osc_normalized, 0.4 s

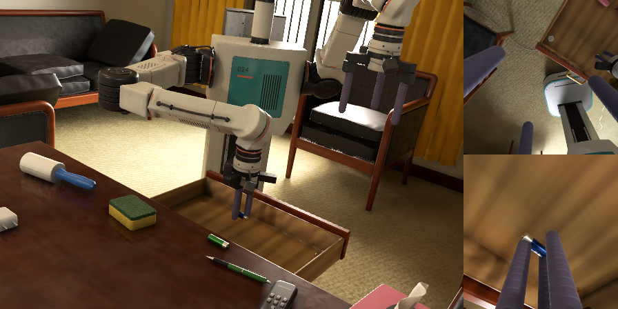R 590 -93 731, -1 0 -100, 71 -71 0, 23. L 696 148 1064, 0 0 -100, 0 -100 0, 116. Camera 1723 -322 1333, -92 15 -36, 12 99 12

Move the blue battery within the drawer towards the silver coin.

[0.398, 0.205, -0.061, 0.000, 0.000, 0.000, 0.68, 0.001, 0.002, -0.001, 0.000, 0.000, 0.000, -1.00]
